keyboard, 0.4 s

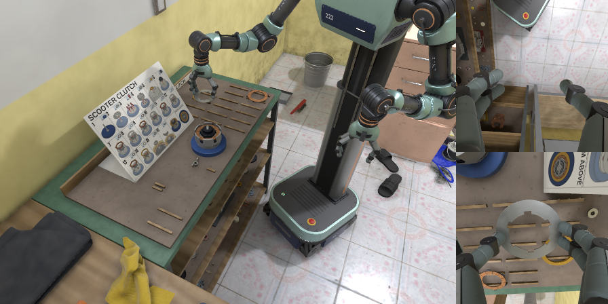R -115 797 1156, -1 100 0, -89 -1 46, 72, tips 0 -47 146, 12 43 147, -12 43 147. L 426 781 752, 0 100 0, 91 0 -42, 78, tips 0 48 145, 12 -47 147, -12 -47 147. Base. Camera 940, -1 71 70, 100 1 0

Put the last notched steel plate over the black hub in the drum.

R> d10 r1 s88 x15
